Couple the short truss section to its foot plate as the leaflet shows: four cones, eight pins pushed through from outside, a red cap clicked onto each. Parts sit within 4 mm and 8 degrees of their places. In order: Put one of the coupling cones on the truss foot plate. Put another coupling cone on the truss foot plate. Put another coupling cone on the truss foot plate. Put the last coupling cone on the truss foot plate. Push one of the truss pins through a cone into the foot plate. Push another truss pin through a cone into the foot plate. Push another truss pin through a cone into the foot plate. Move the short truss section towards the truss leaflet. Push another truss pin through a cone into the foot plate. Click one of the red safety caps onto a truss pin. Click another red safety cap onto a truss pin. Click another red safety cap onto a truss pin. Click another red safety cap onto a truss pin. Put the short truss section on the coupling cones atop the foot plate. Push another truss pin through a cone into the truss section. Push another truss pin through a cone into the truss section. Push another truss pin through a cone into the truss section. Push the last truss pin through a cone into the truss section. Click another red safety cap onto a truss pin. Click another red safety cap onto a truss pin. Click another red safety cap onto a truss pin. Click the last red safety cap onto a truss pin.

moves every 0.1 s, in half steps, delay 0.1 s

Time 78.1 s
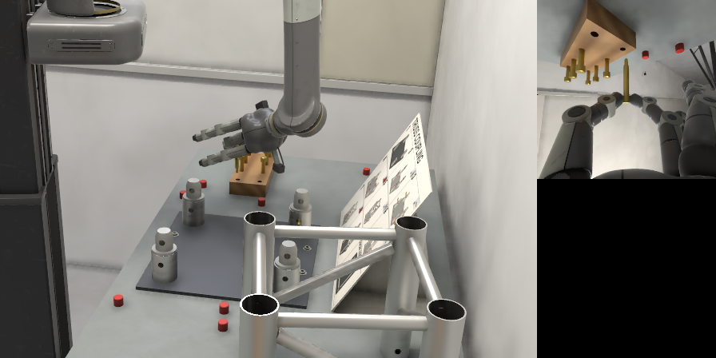C524 R487658659451554568417495444009t500483675i530598675m500515677r470600674e505523628

R478512495469518485500
R480516496469516485500e461464570
R479516500467516486500r500497501e455468573
R481516501467516486500e451470573
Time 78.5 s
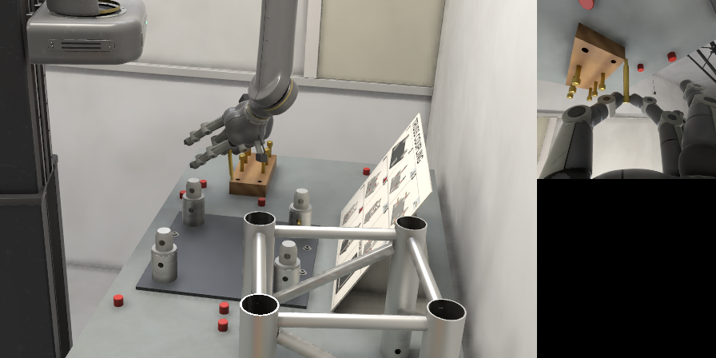C524 R481661657468575558409494459009t500483675i530595676m500515677r470597675e498514640

R481516501466516488500
R484514500466516488500
R483514502466516491500
R483512502466516491500
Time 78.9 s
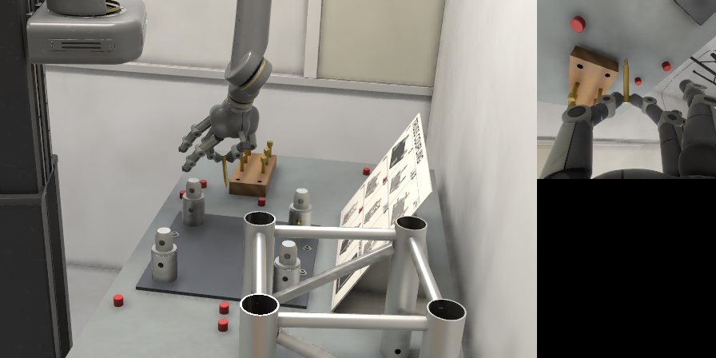C524 R478665657482590540404494472009t500483675i530595676m500515677r470594676e486509657

R485510503465516490500
R485510503464516491500
R486510504465514492500
R487510502465514492500
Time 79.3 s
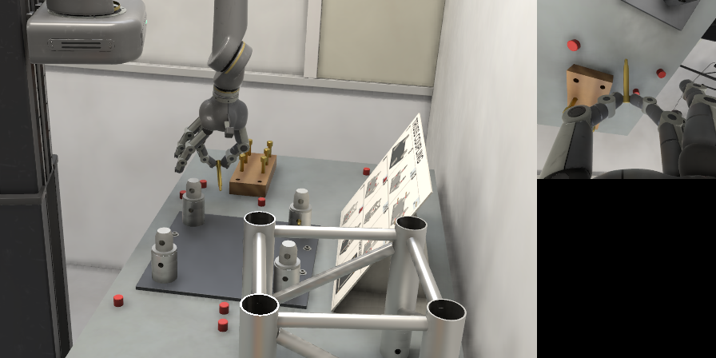C524 R474668656492598517401494486009t500483675i530595676m500515677r470594676e471506672

R487508499464516494500
R487506499464516494500
R491506500466514495500
R494504499470514497500e564502451
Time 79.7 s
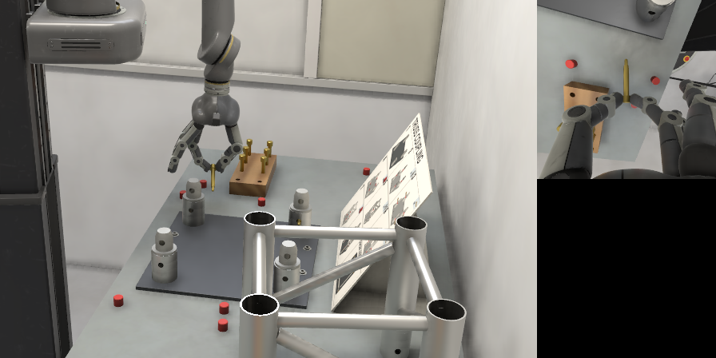C524 R472670655497600495400496497009t500483675i530595676m500515677r470594676e464504676

R496500500471516498500e558512457
R490498501468516501500
R493498501467516502500
R496502495470514504500
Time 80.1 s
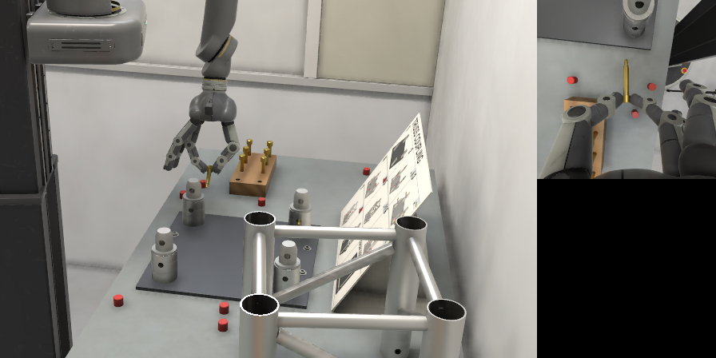C524 R469670654497595469401500511009t500483675i530595676m500515677r470594676e476506667

R495514484479510505500
R493530471489506503500
R493534462
R494528460
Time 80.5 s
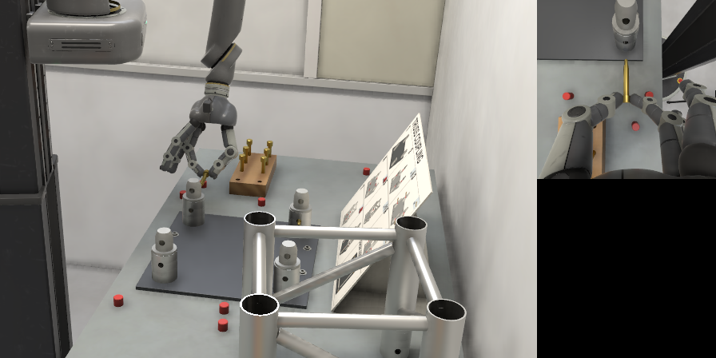C524 R468673650491588454402500519009t500483675i530595676m500515677r470594676e481514667

R495516468
R496506477
R498500487
hold
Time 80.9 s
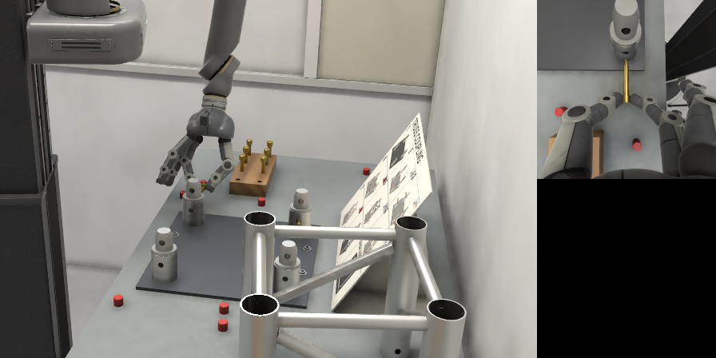C524 R467677643491588454402500519009t500483675i530595676m500515677r470594676e481518668

hold
hold
hold
R501500498498500499500
R502498496496500500500
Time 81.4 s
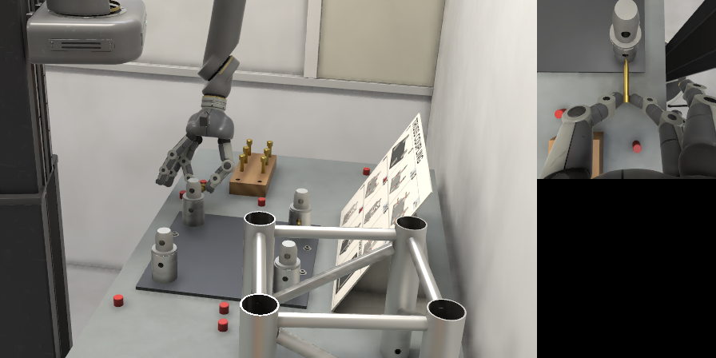C524 R467677642491588454402500519009t500483675i530595676m500515677r470594676e481518668

R501496494495500502500
R501496489495500502500
R501498487
R498500487
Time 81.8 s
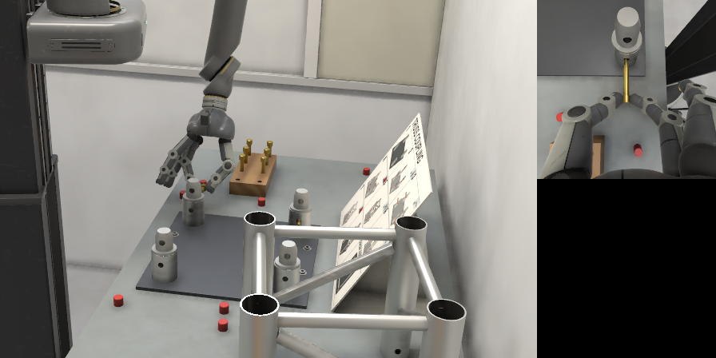C524 R467677641491587451402500519009t500483675i530595676m500515677r470594676e481518668

R497500489
R497500489
R500500488
R500500488
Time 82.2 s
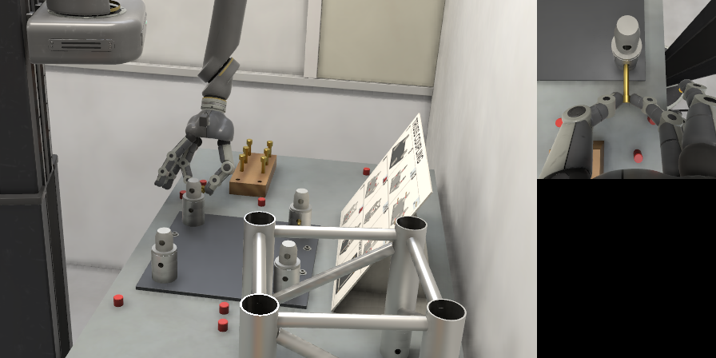C524 R467677638491587451402500519009t500483675i530595676m500515677r470594676e481518668

R497500489
R497498489
R499498490
R499500493
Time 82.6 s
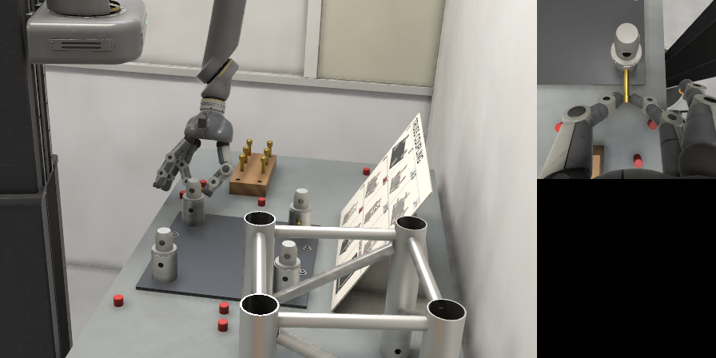C524 R466677636491586451402500519009t500483675i530595676m500515677r470594676e481518668

hold
hold
hold
R498500487
R496500475
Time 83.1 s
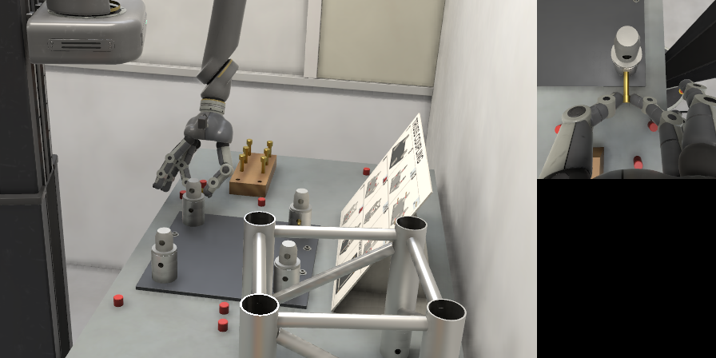C524 R466677635491587451402500519009t500483675i530595676m500515677r470594676e481518668

R496498470
R496498470t500515494m500477489
R497500473t500505498m500492497
R496500477t500499500m500501500
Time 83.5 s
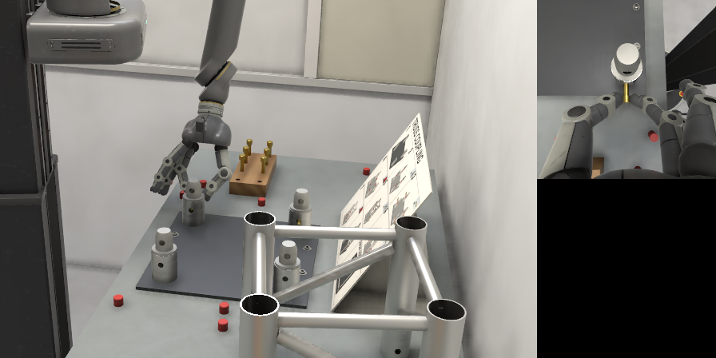C524 R465677629491587451402500519009t500482675i530595676m500515677r470594676e481518668

R498498487t500498500m500502500
Rt500497500m500503500
R500500500t500496500m500503500
Rt500495500i500514493m500505500r500514493
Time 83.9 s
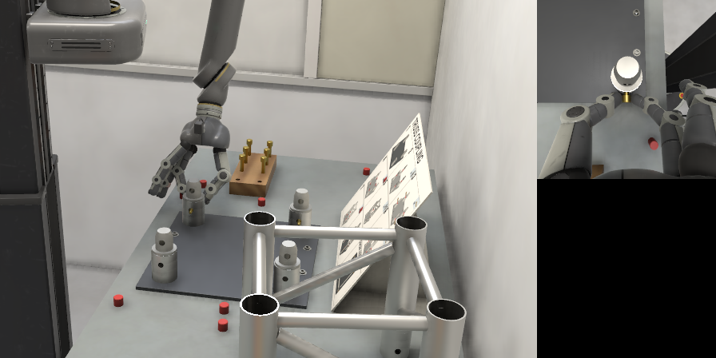C524 R465677626491587451402500519015t500480675i530595676m500518678r470594676e481519669

R501500507i500520489r500520489
R501500514i500520488r500522486
R503500520t500498500i500515489r500516489
R504500523t500504500i500512490m500497500r500512490
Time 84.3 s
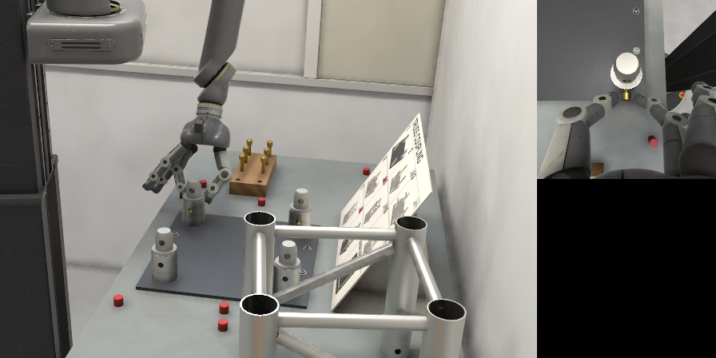C524 R465677628491587451402500519024t500475676i530613666m500522678r470612666e481519668

R505500516t500507500m500494500
R502500508t500506498i500502499m500490497r500501499
Rt500502500i500501499m500498500r500504497
Rt500504501m500497501
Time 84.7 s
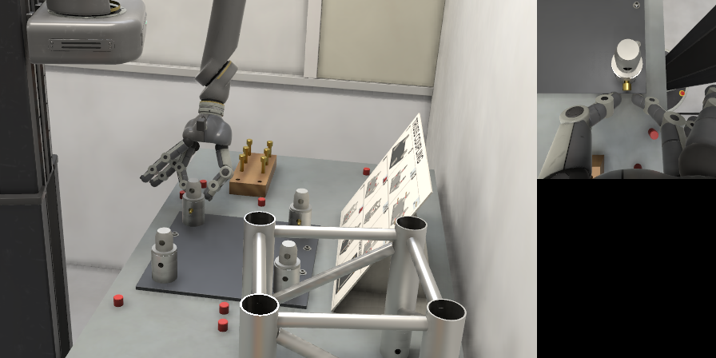C524 R466677631491586451402500519014t500480675i530624657m500517677r470620661e481518668

Rt500502501i500501499m500499502
R500500496t500504501m500497501
R499500490t500508497i500498502m500488495r500498501
R498500487t500517493i500493506m500475488r500494505
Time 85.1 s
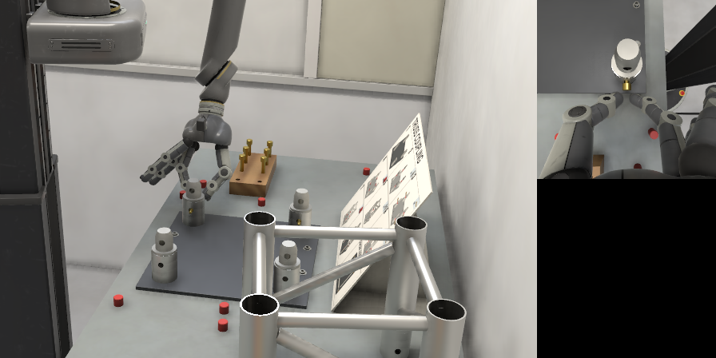C524 R466677631491586451402500519009t500483676i530625657m500515678r470625657e481518668

R497500489t500500501i500501500m500501501r500501499
R497500489t500497502
hold
hold
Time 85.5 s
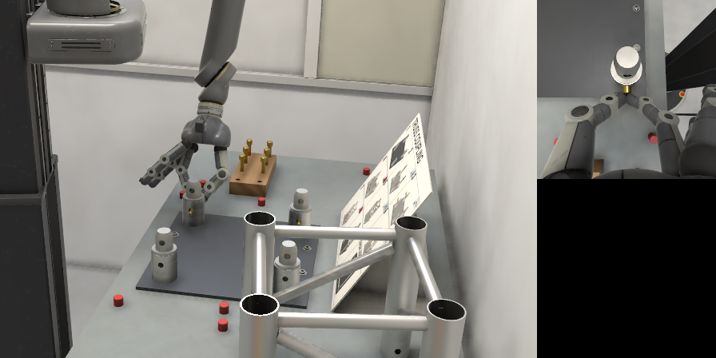C524 R465677629491587451402500519000t500486675i530623658m500510677r470623658e481519668

Rm500502500
Rt500499500m500501500
Rt500495500m500504500
R501498510t500485499m500512500
R505494523503500499500t500487500m500512500
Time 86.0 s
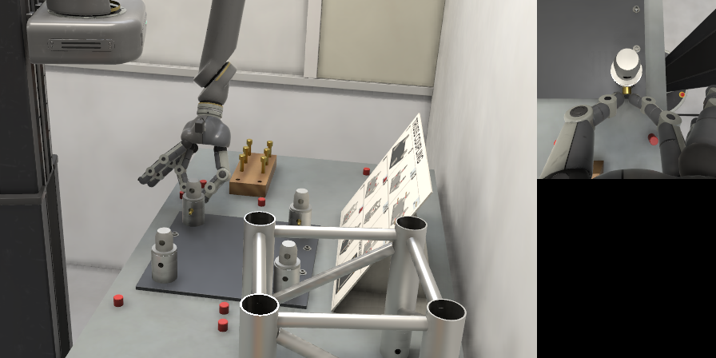C524 R465677628491586451402500519009t500483676i530625657m500515678r470624657e481519668

R516490534512496500500t500491500
R524490539520490502500t500497500
R531490540527486501500
R536488538534486500500
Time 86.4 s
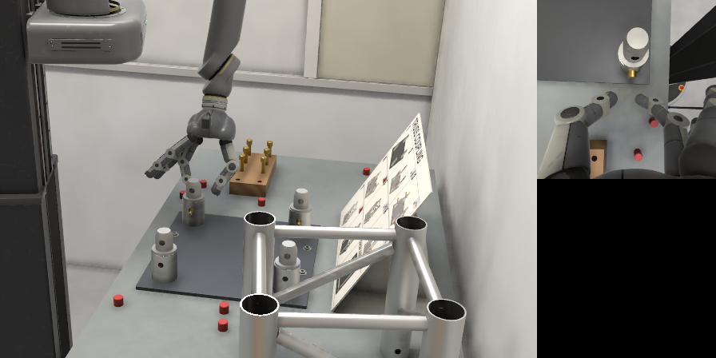C524 R469675636493591460401498514030t500472676i530625657m500525678r470624657e481514666

R536486538535486503500
R537484536535484503500
R542484537535484503500
R539484537537486504500
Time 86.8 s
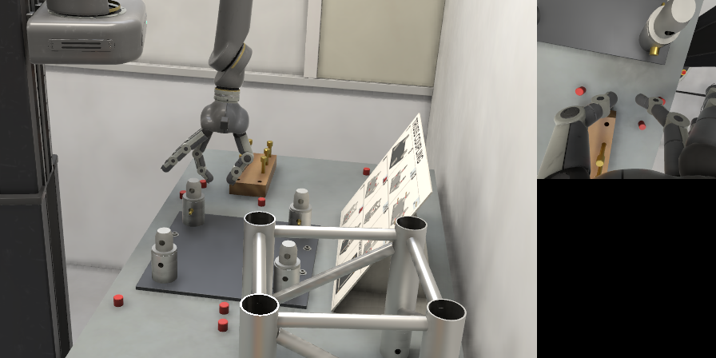C524 R477672645494598484400494501030t500472676i530625657m500525678r470625657e481506661

R540484536537486504500
R542482537537484504500e527484451
R543480538537484504500
R541480538537484504500
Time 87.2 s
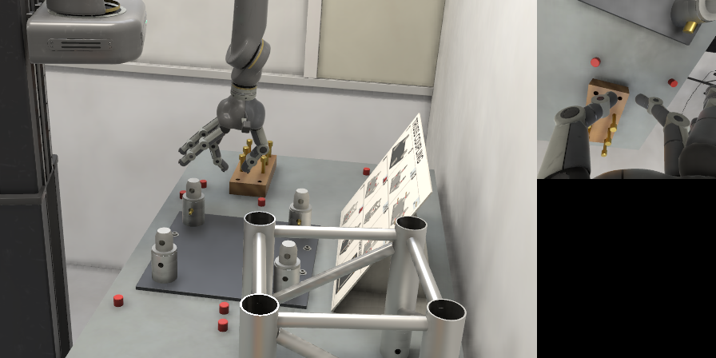C524 R486668655491599510401492487030t500472676i530625657m500525678r470625657e486501652

R541480541536484506500
R545478543536484506500
R547476544536484506500
R545476543533484507500
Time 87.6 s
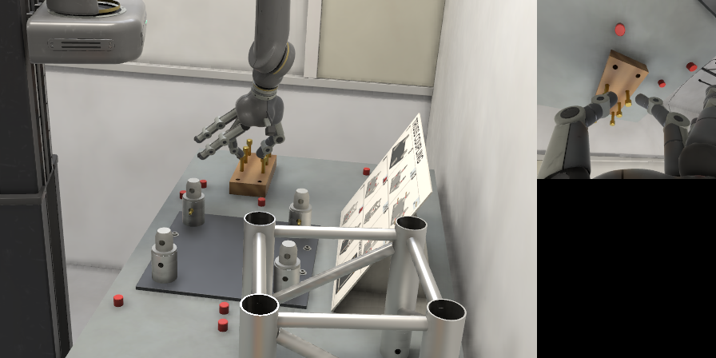C524 R495663664485593533404494473030t500472676i530625657m500525678r470625657e494501637

R535490535527486506500
R526506523520490504500
R514516512
R504520505
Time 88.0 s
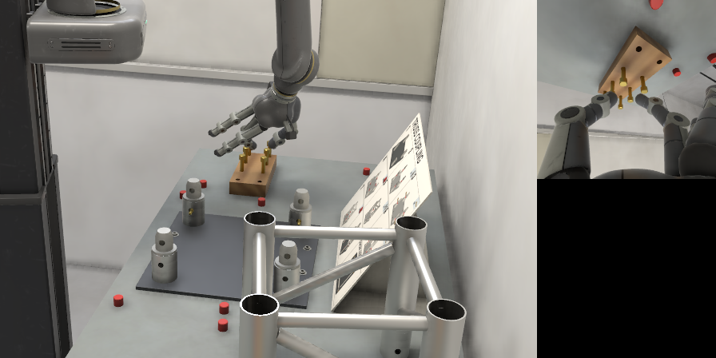C524 R501661671478586546407496463030t500472676i530625657m500525678r470625657e498505632

R499514502502500501500
hold
hold
hold
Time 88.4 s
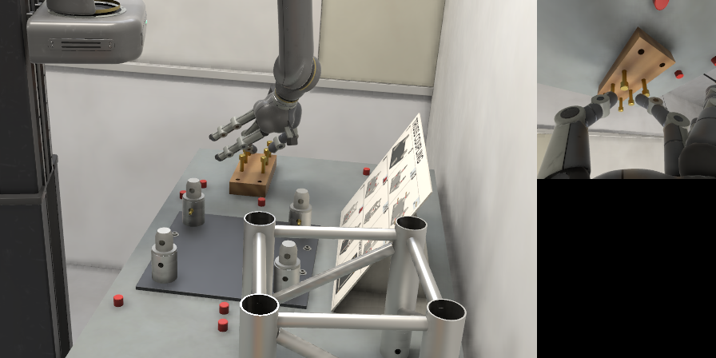C524 R502664672476585548407495463030t500472676i530625657m500525678r470625657e500509631

hold
R502510501
R504522500
R504526500
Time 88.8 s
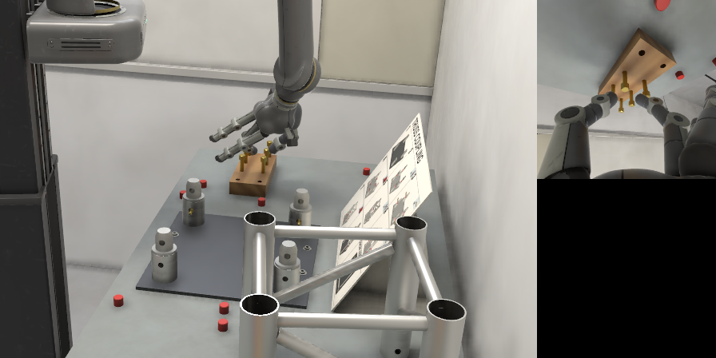C524 R502666672477585548407495463030t500472676i530625657m500525678r470625657e500510631

R501524498t500504500m500496500
R500520500t500511500m500488500
R500514500t500508500m500492500
R500506500t500507498i500498502m500489496r500498502
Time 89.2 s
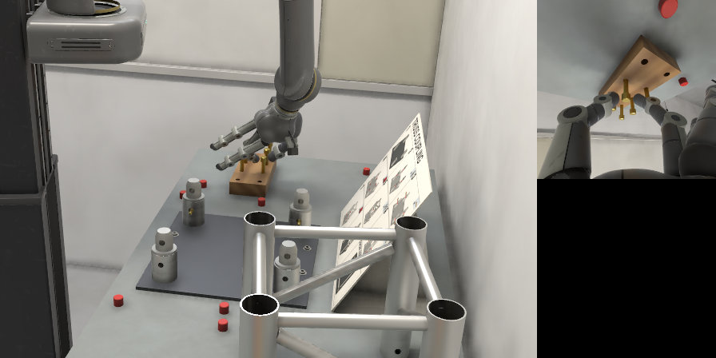C524 R503670672476585548407495463022t500476676i530625657m500521678r470625657e502515631

Rt500502500i500501500m500497500r500501500
Rt500508497i500497502m500487495r500497502
Rt500518492i500494505m500473487r500495505
Rt500527487i500492507m500461477r500492507
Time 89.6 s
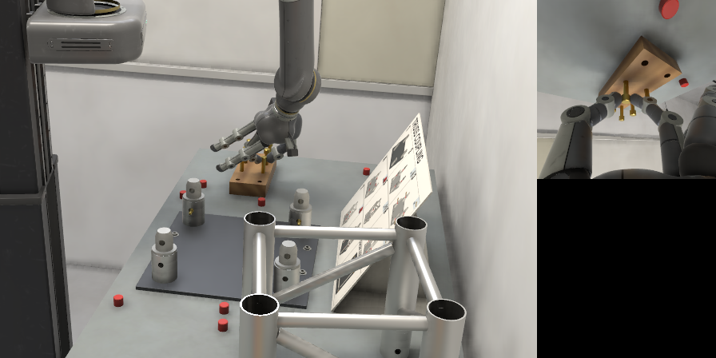C524 R503671672477585548407495463012t500480675i530624657m500516678r470624658e502516631

Rt500525488i500494505m500463479r500493506
Ri500495504m500464480r500492506
Ri500495504m500465480r500493505
Rt500523489i500495503m500465481r500494504
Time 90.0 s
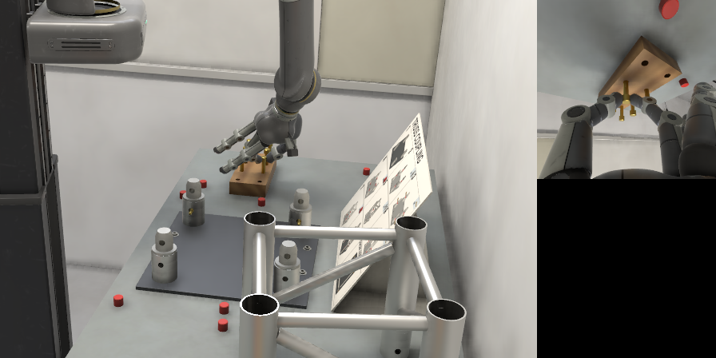C524 R503671672477585548407495463009t500482675i530613667m500514677r470613667e502516631

R500488500m500466481r500495503
R500476500r500495503
R501462498t500522490i500503498r500495503
R499450497m500466482r500495503
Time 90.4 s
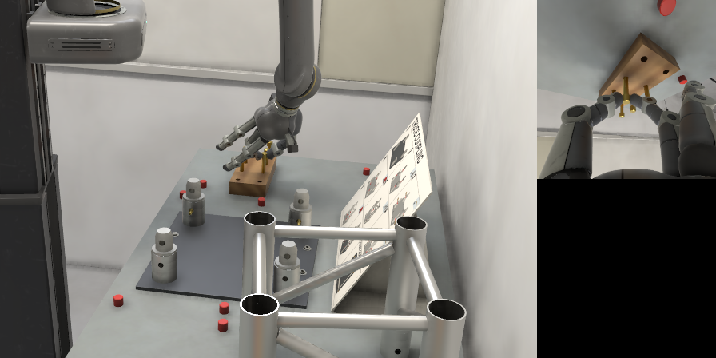C524 R503668672477585548407495463009t500482675i530603673m500514677r470606671e501513631

R497446496501498498500
R497448489502496496500
R489452462505490491500
R478456436507482483500
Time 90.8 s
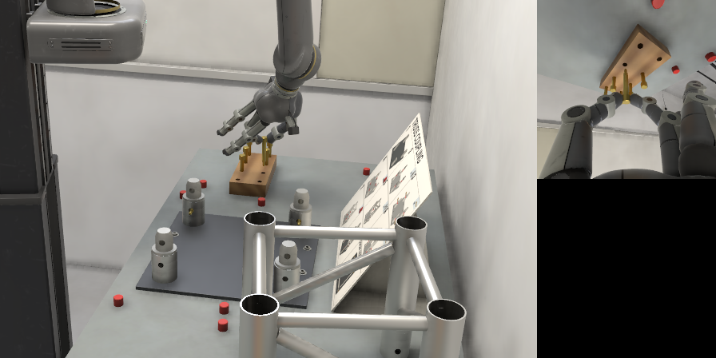C524 R502656670478585548408498461009t500482675i530604673m500514677r470602673e497502630

R474458419510476478500
R473460412511474476500
R470460413511474476500
R470460413511474476500
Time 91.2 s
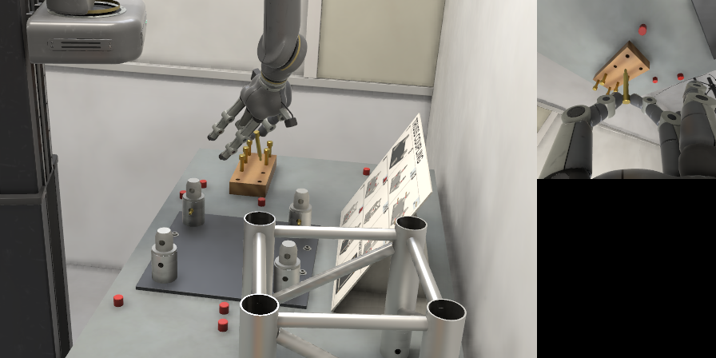C524 R497648654483585550416515448009t500482675i530605672m500514677r470602673e495492612

R470462413511474476500
R471464411511474476500
R472468414511472476500
R473472417509474475500
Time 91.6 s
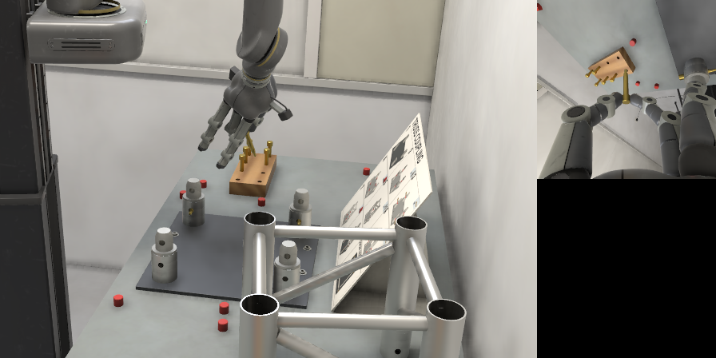C524 R490638632490583555435537433009t500482675i530605672m500514677r470602673e489483591

R474476419509474475500
R473480421509474475500
R473484421507474474500e456492426
R473488424506476476500e455496428
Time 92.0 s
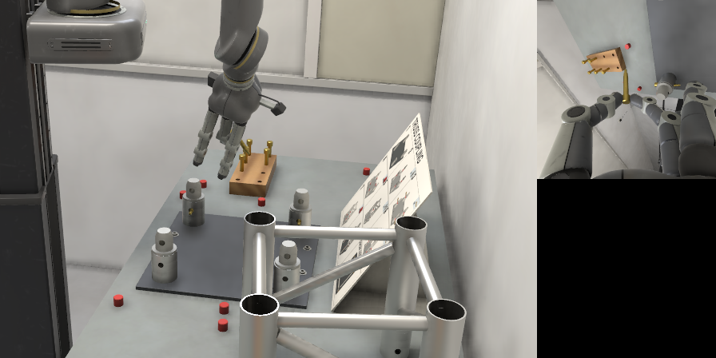C524 R485633614496581559459552425009t500482675i530605672m500514677r470602673e480479574

R473492426507476474500e459500434
R474496426506476473500e460504437
R476500427504476472500
R475502429506476473500
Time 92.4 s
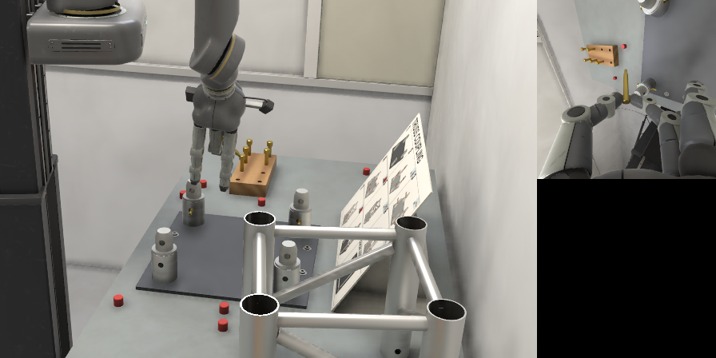C524 R479632597501579562485561422009t500482675i530605672m500514677r470602673e470479559

R474504431506476473500
R476506432504478472500
R475508434504478472500
R475512434504478472500
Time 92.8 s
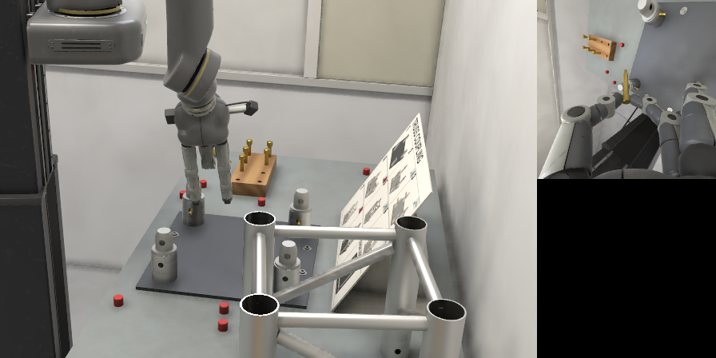C524 R474632584506576565510564424009t500482675i530605672m500514677r470602673e461482545

R477514435502478471500
R477516437502478471500
R477518437502478471500
R476520439502478471500
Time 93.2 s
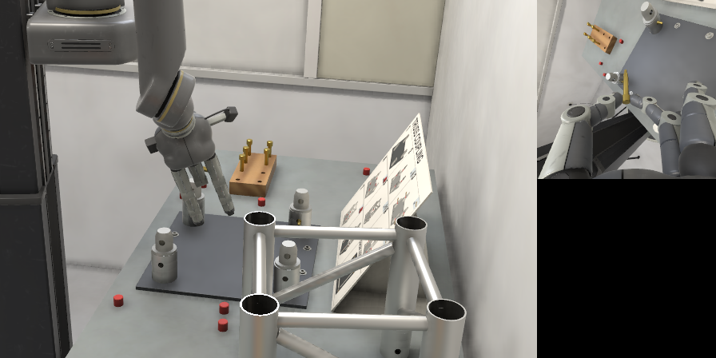C524 R468636568512572569540560430009t500482675i530605672m500514677r470602674e451487533

R477522442502480471500
R477526442500480470500
R479528443499480470500
R480530445499480470500
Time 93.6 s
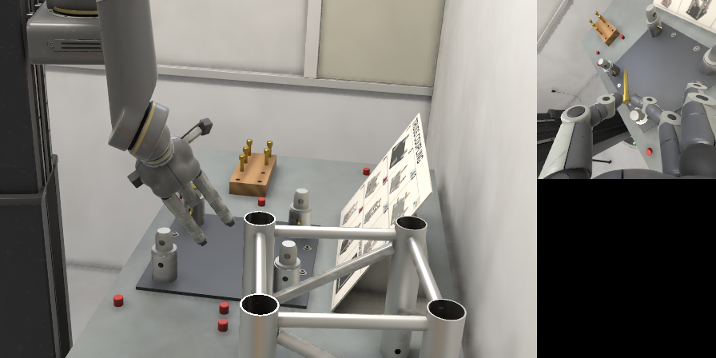C524 R463641555516568572563548440009t500482675i530605672m500514677r470602673e440496523

R479532447499480470500
R479534447499482468500
R478538449499482468500
R479540452497482469500
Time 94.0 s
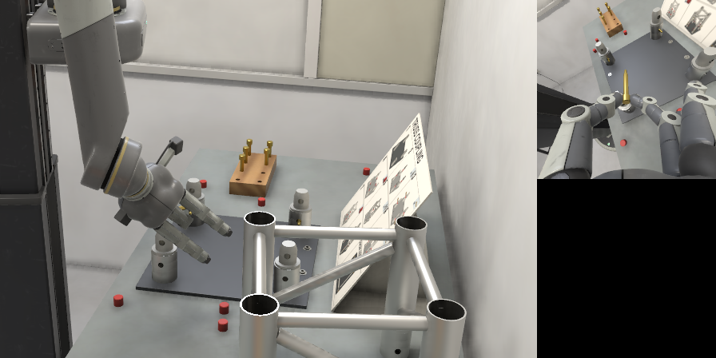C524 R459648543522563574582530451009t500482675i530605672m500514677r470602673e429508514

R480542453497482469500
R480542453499482470500
R481542451499482468500
R481542451498484467500
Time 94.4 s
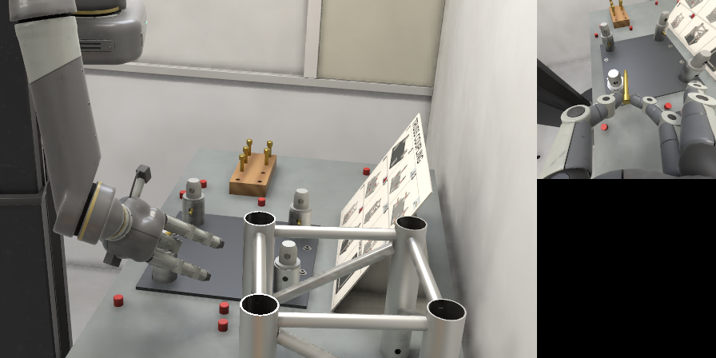C524 R455657532525558577593508463009t500482675i530605672m500514677r470602673e419522508

R480542453497484469500
R481542455497482469500
R484544464497484473500
R489544478498488478500
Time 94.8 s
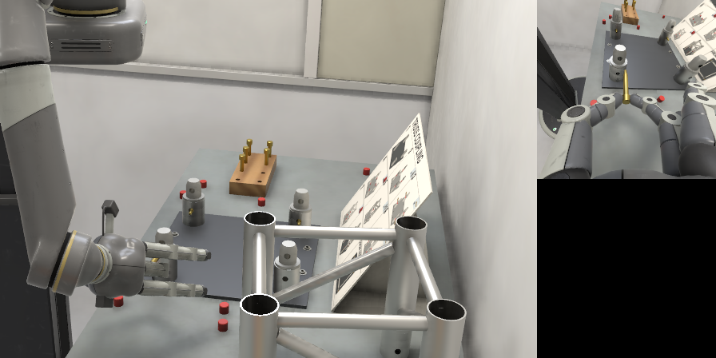C524 R451665523529553580596486475009t500482675i530605672m500514677r470602673e411540506

R496542503499492486500
R501542523499496493500
R504534534
R504524534e512508500
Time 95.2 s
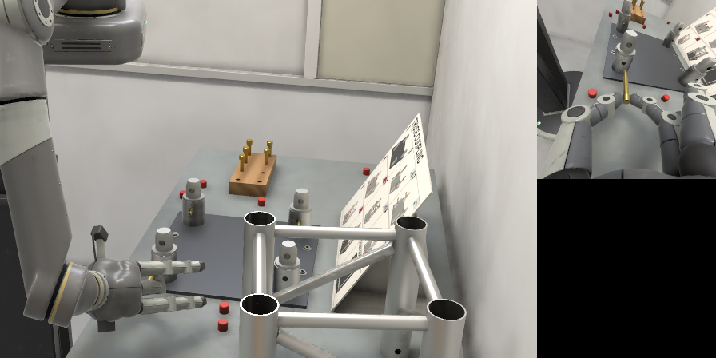C524 R450676523529550582595474482009t500482675i530605672m500514677r470602674e409552506

R503510527e514494499
R504502518e510492499
Re507492499
hold
